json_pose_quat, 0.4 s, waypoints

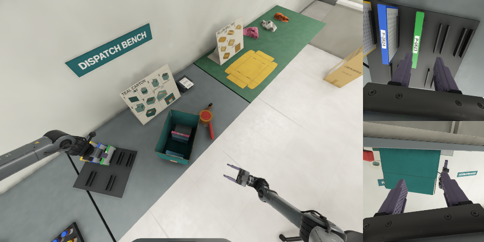R 278 -305 40, 41 91 -7, -89 38 -25, 64. L 361 489 149, -1 0 -100, -20 -98 0, 41. Base. Head 0 64. Camera 222 0 915, 44 0 -90, 0 -100 0
{"right": {"position": [0.278, -0.305, 0.040], "rotation": [0.617, -0.471, 0.558, 0.294], "gripper": 0.064}, "left": {"position": [0.361, 0.489, 0.149], "rotation": [0.000, -0.995, 0.101, 0.003], "gripper": 0.041}, "base": [0.000, 0.000, 0.000], "head": [-0.001, 1.120]}

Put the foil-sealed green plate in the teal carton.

{"right": {"position": [0.279, -0.305, 0.040]}, "left": {"position": [0.356, 0.509, 0.141], "rotation": [0.000, -0.995, 0.099, -0.002]}}
